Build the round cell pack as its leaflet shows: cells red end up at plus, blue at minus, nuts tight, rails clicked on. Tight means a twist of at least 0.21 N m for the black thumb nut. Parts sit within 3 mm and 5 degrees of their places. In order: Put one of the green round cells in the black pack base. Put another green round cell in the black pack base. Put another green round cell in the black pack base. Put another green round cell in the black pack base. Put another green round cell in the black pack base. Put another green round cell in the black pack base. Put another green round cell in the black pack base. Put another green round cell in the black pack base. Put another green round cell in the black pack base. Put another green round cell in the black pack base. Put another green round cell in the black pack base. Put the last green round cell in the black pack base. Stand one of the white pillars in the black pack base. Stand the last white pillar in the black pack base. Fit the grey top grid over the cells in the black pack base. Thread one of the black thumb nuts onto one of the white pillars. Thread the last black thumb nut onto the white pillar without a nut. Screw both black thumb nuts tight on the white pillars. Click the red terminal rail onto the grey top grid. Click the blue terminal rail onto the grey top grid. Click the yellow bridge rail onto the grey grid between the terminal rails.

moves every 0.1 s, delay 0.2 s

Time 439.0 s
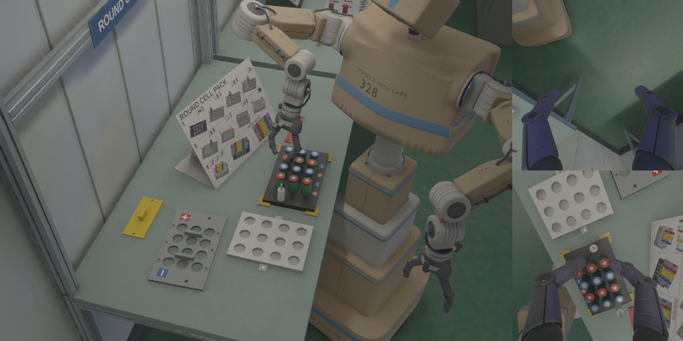C545 R517780559484597480426502568035t500474646i500525646e497691605 L613805432503600496571495429116t500566646i500434646e652709464

R475449516500512498500e507471542 L526537477502476503500
R478461514499511498500e505483533 L518532485501484502500
R483474510499508499500e504490521 L508523494500492501500
R490487507e504494509 L502512499
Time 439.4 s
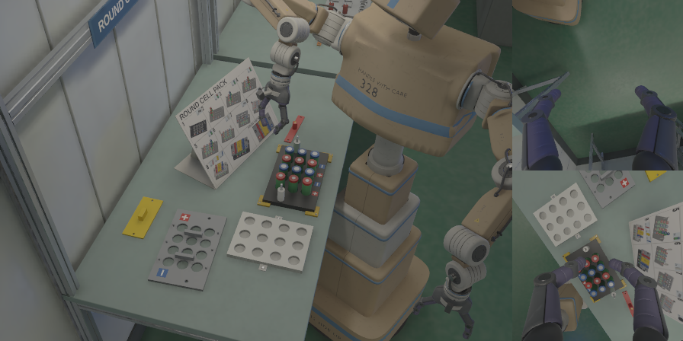C545 R509762564484597481437505577035t500474646i500525646e499679624 L622820423501600501588500453116t500566646i500434646e650724464

R497495503500502500500
R500498501
hold
hold
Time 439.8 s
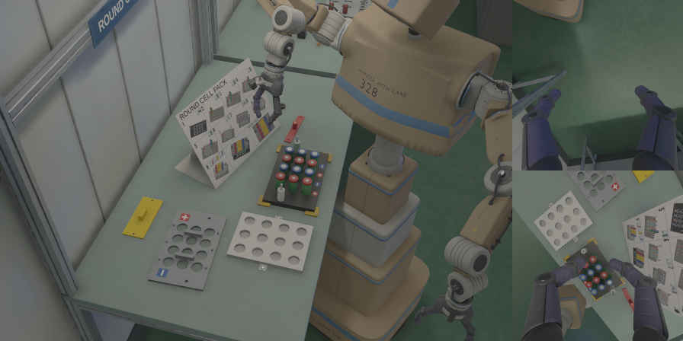C545 R506759565483597481440505580035t500474646i500525646e500677627 L623823422500600500589500455116t500566646i500434646e649727464

hold
L500498502
L500498503
hold
hold
